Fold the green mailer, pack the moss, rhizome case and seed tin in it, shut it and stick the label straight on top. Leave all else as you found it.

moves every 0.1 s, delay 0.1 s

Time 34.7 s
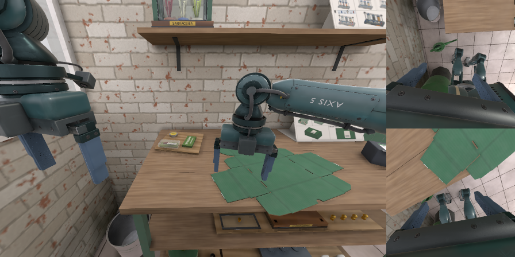C522 R532566322500600500597500474110e594522282 L450542296501600499597499475110e389500255 E515522

hold
E491510
E470531
E449554
E440562
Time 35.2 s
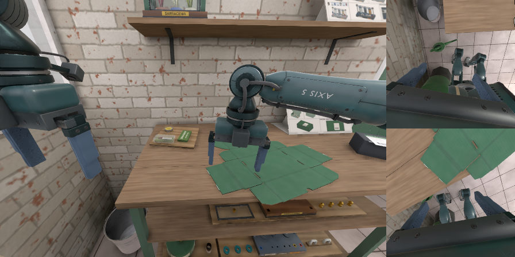C526 R526564324500600500598500480110e591520288 L446541292501600499598499481110e387499247 E511526

E453549
hold
hold
hold
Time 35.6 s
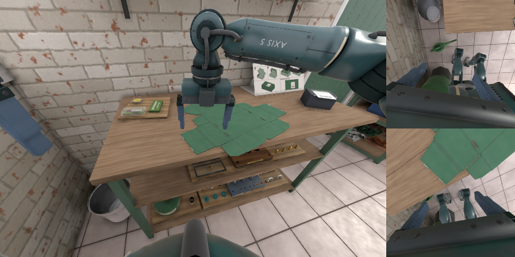C537 R508560328500600500600500499110e578516304 L435537281501600500600499500110e386495226 E500538

hold
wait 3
B500499501
B501497502
B501494504
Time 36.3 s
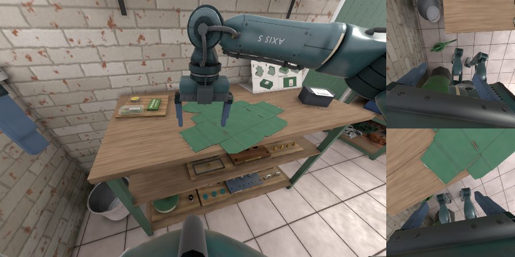C538 R507560328500600500600500500110e578516305 L435537281501600500600499500110e386495225 E500538

B502491505
B502488507
B503485509
B503483511
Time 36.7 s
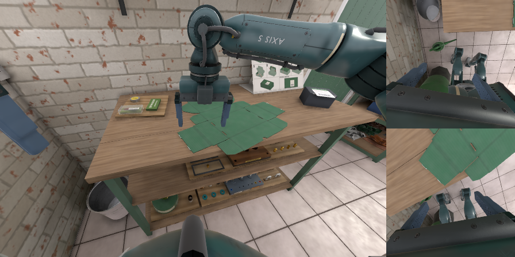C538 R507560328500600500600500500110e577516304 L435537281501600500600499500110e385495226 E500538

B504480513
B505478514
B505476515
B505474517
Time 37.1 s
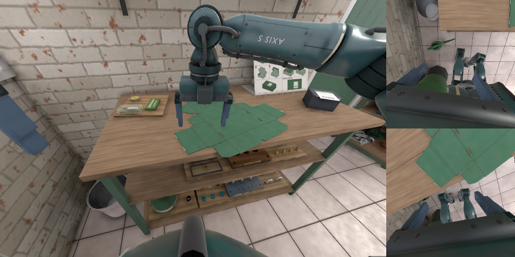C538 R507560328500600500600500500110e577516304 L435537281501600500600499500110e385495226 E500538

B506471518
B507469519
B507468520
B507466522
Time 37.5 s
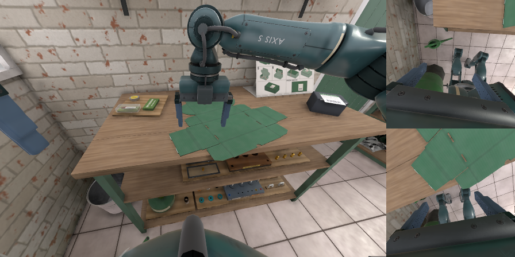C538 R507560328500600500600500500110e576516304 L435537281501600500600499500110e384495226 E500538

B507465523
B508463524
B508462524
B508461524
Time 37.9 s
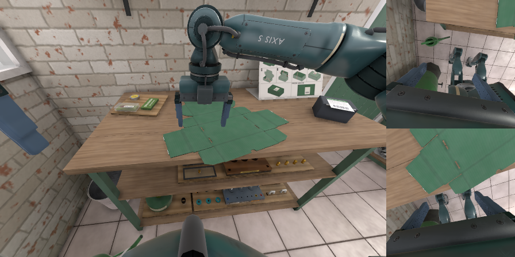C538 R507560328500600500600500500110e576516304 L435537281501600500600499500110e384495226 E500538

B509461525
B509461525
B509460526
B509459526
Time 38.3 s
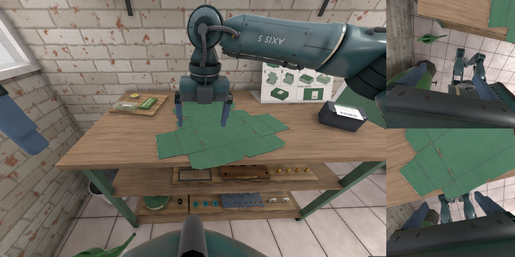C538 R507560328500600500600500500110e576516303 L435537281501600500600499500110e384495226 E500538

B509459526
B508460525
B508460525
B508461525
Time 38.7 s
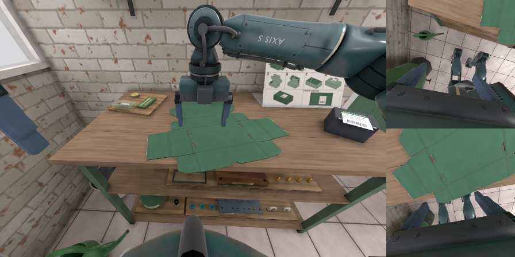C538 R507560328500600500600500500110e576516304 L435537281501600500600499500110e384495226 E500538

B509462525
B508463524
B508463523
B507465522
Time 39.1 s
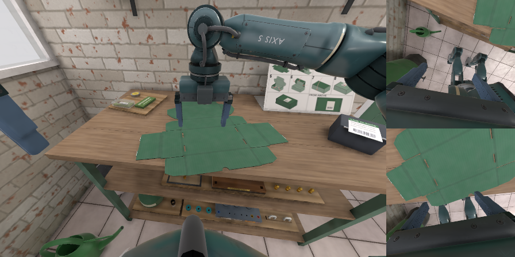C538 R507560328500600500600500500110e576516304 L435537281501600500600499500110e384495226 E500538

B507467521
B507468520
B506470519
B506472517
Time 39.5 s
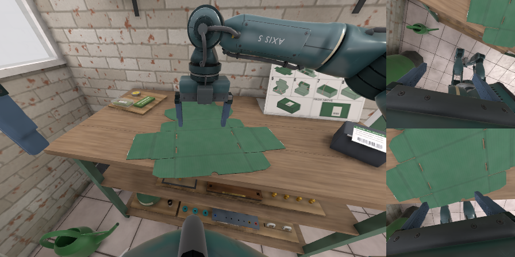C538 R507560328500600500600500500110e577516304 L435537281501600500600499500110e384495226 E500538

B505475516
B505477515
B504479514
B504481512
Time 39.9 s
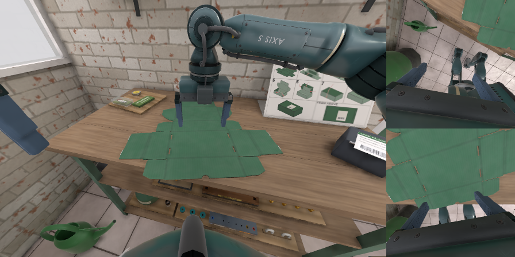C538 R507560328500600500600500500110e577516304 L435537281501600500600499500110e385495226 E500538

B503484510
B503486508
B502489507
B502492505
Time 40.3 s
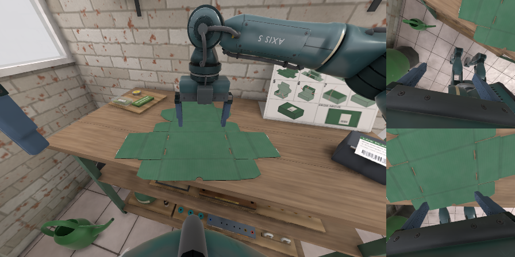C538 R507560328500600500600500500110e577516304 L435537281501600500600499500110e385495226 E500538

B501495503
hold
hold
hold
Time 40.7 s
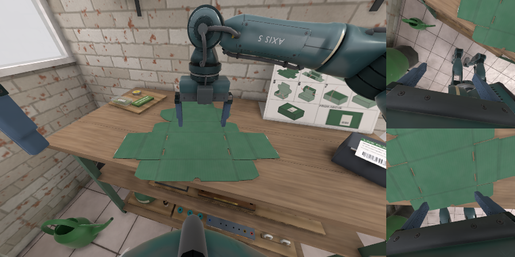C538 R507560328500600500600500500110e578516305 L435537281501600500600499500110e386495225 E500538

hold
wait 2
L499500500500499499500
L497499501501498498500
L493499502502497497500
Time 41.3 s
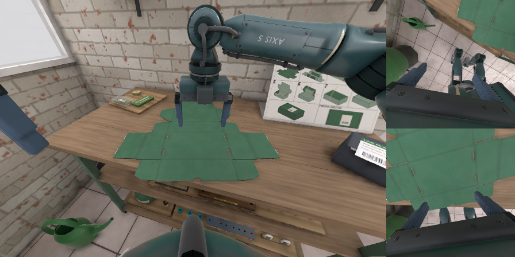C538 R507560328500600500600500500110e578516305 L435537281501600500600499501110e386495225 E500538

L490498503502496496500e493510493
L488498503502494494500e492513491
L487499504503493493500e488518491
L484500505503493491500e485523492
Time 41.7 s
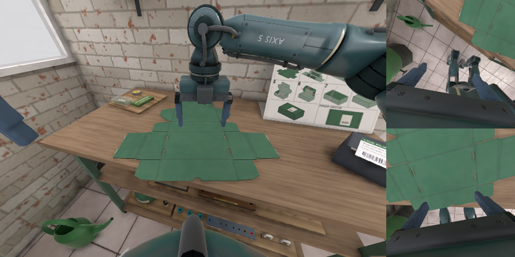C538 R507560328500600500600500500110e578516305 L431536282509600503599491508110e383499223 E500538

L483501505503492490500e484526493
L482503506503492489500e484530494
L483505508502492488500e484532497
L484507509502493487500
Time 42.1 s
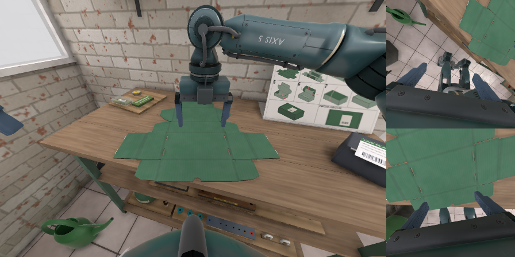C538 R507560328500600500600500500110e578516305 L423537285524597510595475518110e376511220 E500538

L486509511501494487500
L489511514500496488500e486536510
L493514516499497488500e488537518
L498515518498498489500e489538524
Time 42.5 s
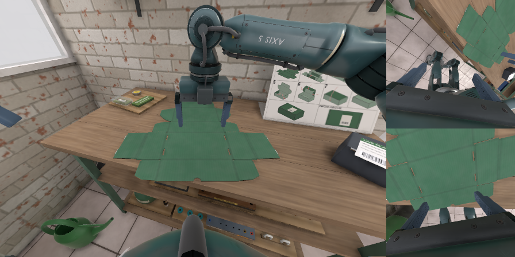C538 R507560328500600500600500500110e578516305 L418541290541590513587457525110e370526222 E500538

L503515520497500490500e492532529
L509514522497502492500e494526533
L514514524497504494500
Re499500500 L518513525497505497500e501518542
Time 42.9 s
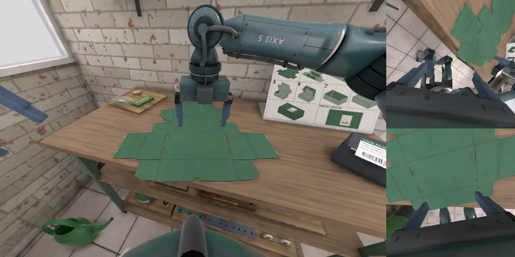C538 R507560328500600500600500500110e578516305 L420547299554584509580446527110e366540234 E500538

L522512524496506499500e504512545
Re500500500 L526508524496506502500e508503545
Re500501500 L527508522496506505500e510495543
L526505520498506508500e513489540
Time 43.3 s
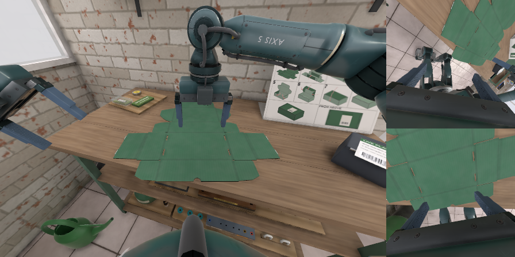C538 R507560328500600500600500500110e578516305 L430551309554584499582448523110e368546252 E500538

L526504518499505510500e515484538
L524502517499504511500e516481534
L521501515500503512500e517476529
L517501514501502514500e518473525
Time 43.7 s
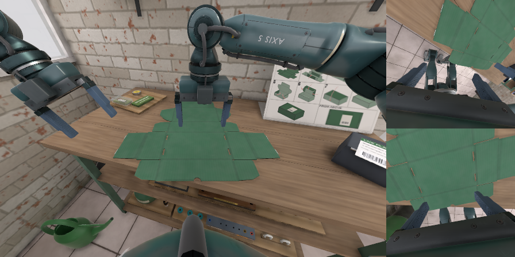C538 R507560328500600500600500500110e578516305 L440553317540591493591462517110e374539269 E500538

L514500512502501514500e518473521
L511499511502501514500e517475517
L508497510502500513500e517474513
L506497509503499512500e515475509
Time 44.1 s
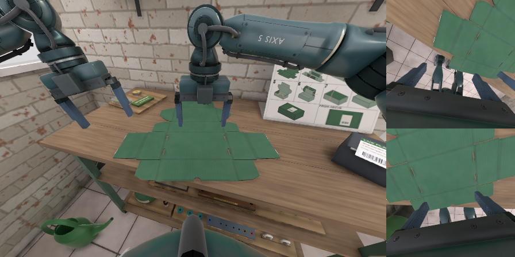C538 R507560328500600500600500500110e578516305 L446553322520598494597481515110e381528278 E500538

L503497508503499511500e513479506
L501497507503499509500e512481504
L501497505502498507500e509485502
L501497503502499506500e507489502
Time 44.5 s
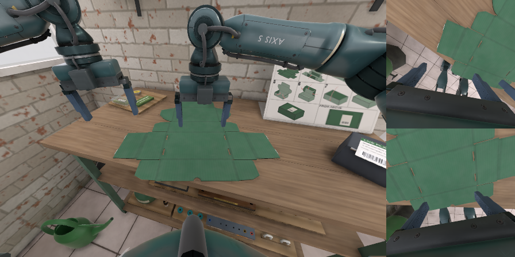C538 R507560328500600500600500500110e578516305 L447551325505600498599495516110e387519281 E500538

L500498502501499504500
hold
hold
hold
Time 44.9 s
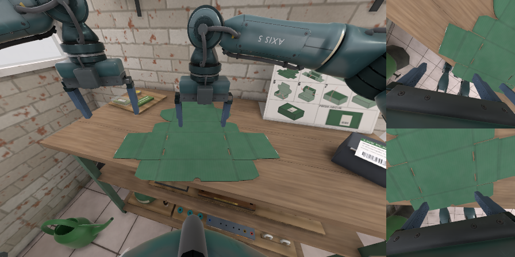C538 R507560328500600500600500500110e578516305 L447551326500600500598500518110e389516282 E500538

R512505510500500500486 L500507511501502500486
R523510520500500500473 L500514522500503500473
R528513525 L500518526500503500500
R528512525500500500469 L500518526500503500470
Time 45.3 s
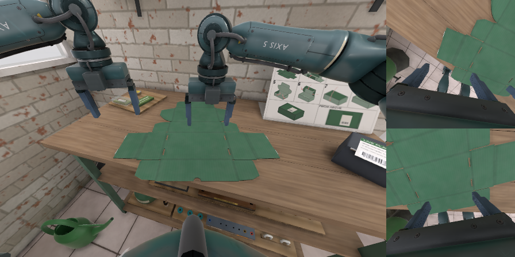C538 R513563333499600500600501500095e581518304 L447555332500600500599500515094e390517284 E500538

R527512524 L499518525500503500500
R528512524500500500474 L500518526500503501475e510504511
R528512524 L500517525501503501500
R528511525500500500478 L500517525501504500479
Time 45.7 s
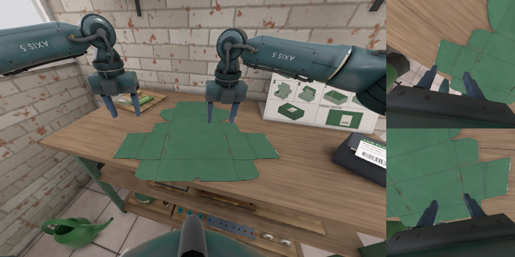C538 R525568343499600500600501500059e588523304 L447562343500600500599500511058e394520290 E500538

R527512524 L500518526
R528513525501500500481 L500518526500503500481
R528512524 L500517525500503500500
R528512524500500499481 L500517525501503500481
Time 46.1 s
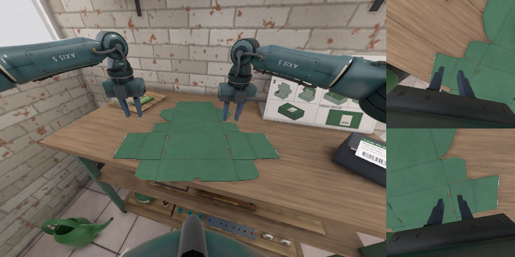C538 R537573354499600500600501500028e592527303 L447570354500600500600500506028e399523295 E500538

R527512524 L499517526501503500500
R527512525500500500481 L500518526500504500481
R527512525e499503501 L500518525500503500500
R525511523e498503501 L500516523501503501500
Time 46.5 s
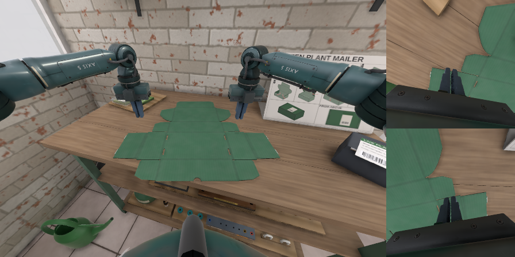C538 R549578364499600499600501500000e593531304 L447577365500600500600500501000e406527301 E500538

R516506514 L500510515
hold
hold
hold
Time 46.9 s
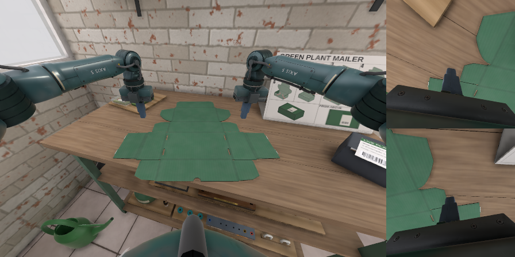C538 R555581369500600499600500500000e592532304 L447581370500600500600500499000e411530304 E500538

hold
hold
R503514494 L508512492
R506526489 L515523486
R506525490 L513524488
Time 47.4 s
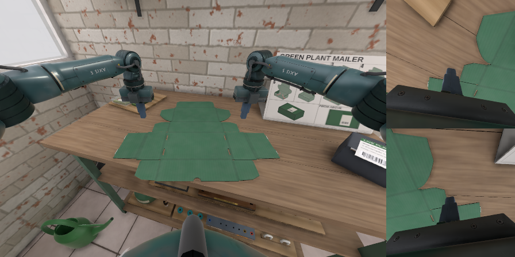C538 R555583368500600500600500500000e593533304 L448582369500600501600500499000e410530304 E500538

R502516496 L506517495
R500511499 L501513499500500499500
R500511500 L500511500
L500507500
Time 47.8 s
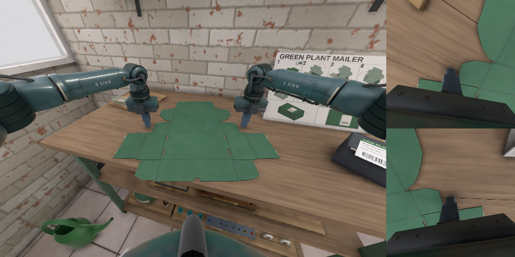C538 R556591366500600500600500500000e597536302 L452591365500600501600500499000e409534304 E500538

R500502500
L500501500
hold
hold
R500502500 L500503500
R500503500 L500504500
R500504500
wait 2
R496503500 L504503500
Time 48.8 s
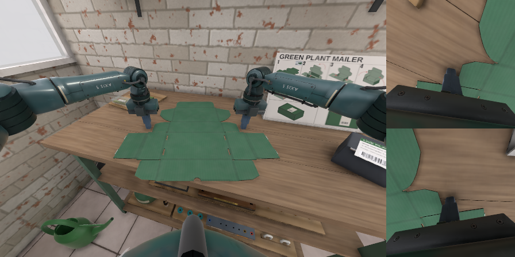C538 R557593366500600500600500500000e597537303 L452592366500600501600500499000e408535304 E500538

R493502500 L507502500
R489501501 L511500499e507495503
R489501501 L511499499
L506499500
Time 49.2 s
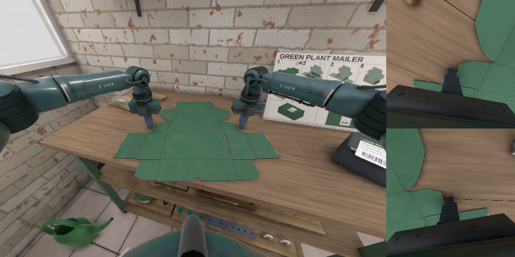C538 R554593366500600500600500500000e596537303 L455592365500600501600500499000e410534304 E500538

hold
R498500500
hold
L501500500
R496500500 L503500500
R495500500 L504500500
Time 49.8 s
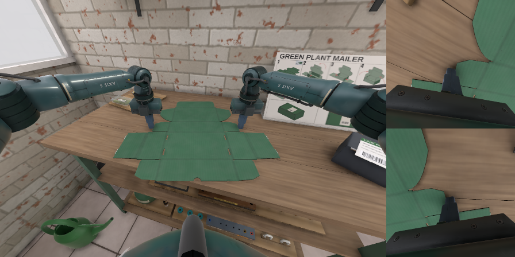C538 R553593366500600500600500500000e595537304 L455592365500600501600500499000e411533305 E500538

hold
hold
R496497500 L504497500
R497494499500500502500 L504493500500501498500
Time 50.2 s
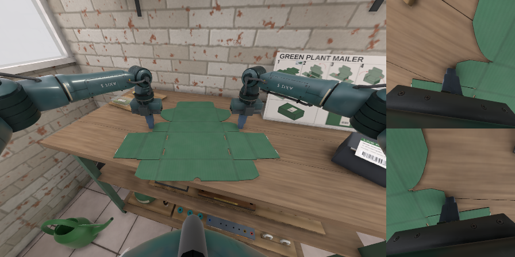C538 R553593366501600500600499499000e594537304 L455592365499600501600501500000e411533305 E500538

R496489499500500507500 L505489500500501493500
R494487500500500513500 L506487500500500487500
R491485500500499517500 L508487500500500483500
R489485500500499519500 L510486500500501481500
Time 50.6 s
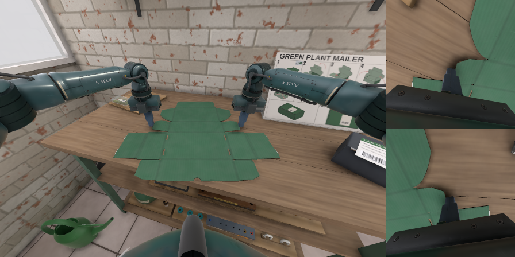C538 R553589366493600500600507499000e597537303 L456588365507600501600493500000e409533304 E500538

R486486500500500520500 L513487499499501480500
R487488500500500519500 L513489499499500481500
R496491500500500513500 L504492500500500488500
R508496500 L492497500
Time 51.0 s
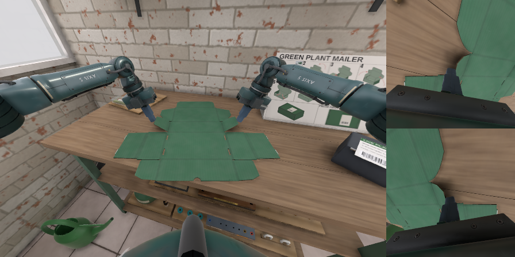C538 R549583366467594500594533499000e602539300 L459582366533594500594467499000e403536301 E500538

R520505500500500500500 L480505500
R524514500 L475514500500500501500
R518523500500500498500 L481522500500500502500
R509525500500500498500 L492525500499500503500
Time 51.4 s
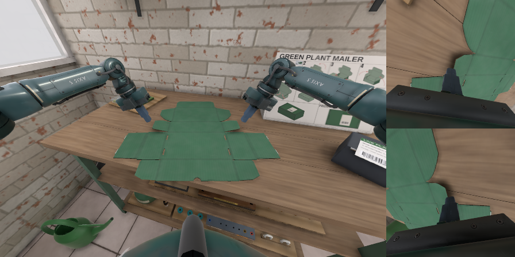C538 R556584366464593500593536499000e605541297 L453584365536593501593464499000e399538298 E500538

R502517500 L498517500
hold
L499500500
hold
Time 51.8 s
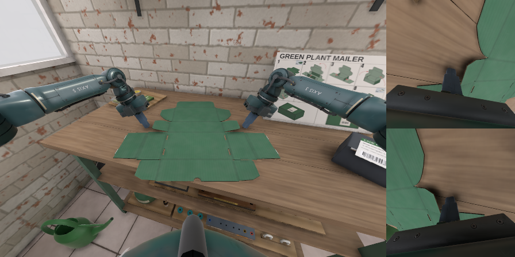C538 R558591366465594500594535499000e606544297 L451591365534594500594466499000e398541298 E500538

R498500500 L502500500
R488500499500500502500 L513500500500500498500
R478499499500500505500e496499503 L523499500500500494500
R479495500500500510500 L521496500500500489500
